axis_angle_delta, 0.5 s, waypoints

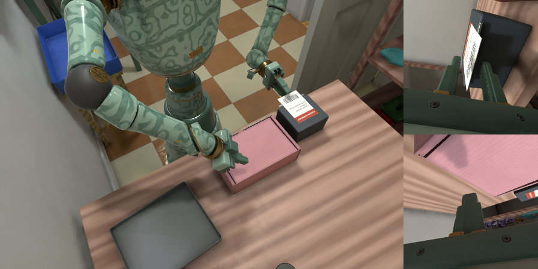R 519 -136 153, 40 53 -75, -79 61 0, 0. L 409 210 89, 97 -23 -10, -10 3 -99, 30. Base. Camera 766 -428 930, -45 28 -85, 65 76 -9

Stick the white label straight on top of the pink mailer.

right position: 0.0 0.0 0.0
left position: 0.0 0.0 -0.1; gripper: 0.0
base: 0.0 0.0 0.0
